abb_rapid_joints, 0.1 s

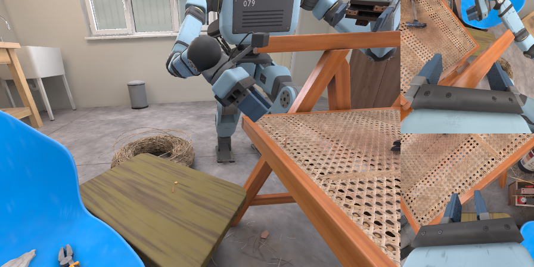R joints 40 19 -25 65 67 -64 128, 781 -221 573, 39 64 -66, 85 -52 0, 29. L joints 35 36 -37 117 -117 59 9, 573 118 760, 43 -74 -51, -75 -61 25, 94. Torso joints 33. Camera 1165 -365 687, -92 3 -38, 6 100 -4
T_ROB_R: MoveAbsJ [40.4,18.9,-25.3,64.6,66.6,-64.0,128.5], vmax, fine, tool0;
T_ROB_R: g_MoveTo 29.0;
T_ROB_L: MoveAbsJ [35.2,35.7,-36.7,117.4,-117.3,58.7,9.3], vmax, fine, tool0;
T_ROB_L: g_MoveTo 94.0;
Set_torso [33.0];

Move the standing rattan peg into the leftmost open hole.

T_ROB_R: MoveAbsJ [43.1,15.4,-27.6,59.6,61.8,-61.9,131.8], vmax, fine, tool0;
T_ROB_R: g_MoveTo 25.9;
